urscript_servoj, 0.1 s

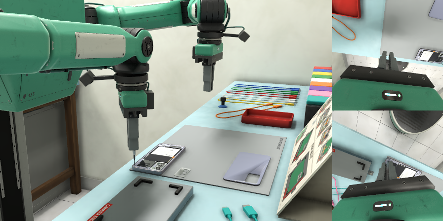R joints 93 40 -96 124 -91 85 49, 451 -126 61, 0 0 -100, -57 82 0, 8. L joints 100 47 -95 114 98 -90 66, 520 198 131, -1 0 -100, -1 -100 0, 8. Torso joints 532. Base. Camera 808 -786 337, -38 89 -26, 92 39 0
servoj([1.6197, 0.6953, -1.6809, 2.1637, -1.5880, 1.4838, 0.8551]) # right
rq_move(235) # right
servoj([1.7485, 0.8207, -1.6495, 1.9872, 1.7042, -1.5732, 1.1501]) # left
rq_move(236) # left
set_torso([0.532])
set_base([0.000, 0.000, 0.0000])

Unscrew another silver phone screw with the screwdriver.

servoj([1.6044, 0.6982, -1.6914, 2.1580, -1.6068, 1.4725, 0.3150]) # right
rq_move(255) # right
servoj([1.7442, 0.8201, -1.6526, 1.9861, 1.6994, -1.5689, 1.1492]) # left
rq_move(234) # left
set_torso([0.536])
set_base([0.000, 0.000, 0.0003])
